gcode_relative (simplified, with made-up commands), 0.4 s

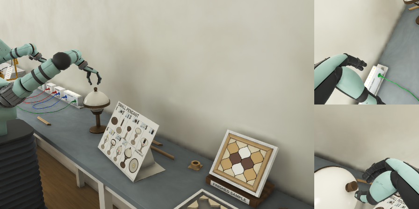R 535 -232 327, -2 -10 -99, 84 -55 4, 30, tips 12 20 104, 19 62 105, 3 62 105. L 470 290 314, 0 -1 -100, -92 40 -1, 81, tips 12 10 103, 18 -89 104, 4 -89 105. Base. Camera -419 -1788 845, 65 67 -35, 72 -70 0

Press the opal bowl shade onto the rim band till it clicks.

T1 G91 G1 X-42.6 Y-35.7 Z-4.3 A5.0 B-1.2 C7.8 S59.1
T1 M100 (thumb) 0.0 -8.7 0.5
T1 M100 (index) -0.1 5.2 0.6
T1 M100 (middle) 0.0 6.1 0.6
T2 G91 G1 X-0.4 Y-0.2 Z0.2 A0.0 B0.0 C0.0 S80.5
